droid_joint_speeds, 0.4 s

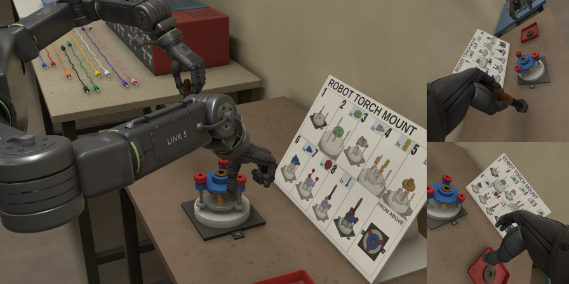R joints 124 69 -123 113 88 -49 21, 517 -274 206, 1 0 -100, 91 41 1, 60, tips 13 3 104, 20 75 105, 5 75 105, -9 34 56, -18 33 50. L joints 106 56 -96 115 91 -57 17, 496 134 237, 1 0 -100, -70 71 -1, 15, tips 14 -24 105, 19 -52 106, 3 -50 105, -10 -45 102, -23 -46 92. Torso joints 704. Base. Camera 260 -1041 715, 22 86 -46, 97 -25 -2

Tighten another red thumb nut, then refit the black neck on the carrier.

[0.06, 0.25, 0.06, -0.16, 0.36, -0.16, -0.70, 0.25, 0.000, 0.000, 0.000, 0.000, 0.000, 0.000, 0.000, 0.000, 0.000, 0.000, 0.000, 0.000, 0.000, 0.000, 0.000, 0.09, -0.69, 0.00, -0.34, -0.03, 0.00, 0.30, 1.00, -0.003, 0.001, -0.002, -0.002, -0.003, 0.000, 0.000, 0.000, 0.000, 0.000, 0.000, 0.000, 0.000, 0.000, 0.000, 0.001, 0.000, 0.000, 0.000]
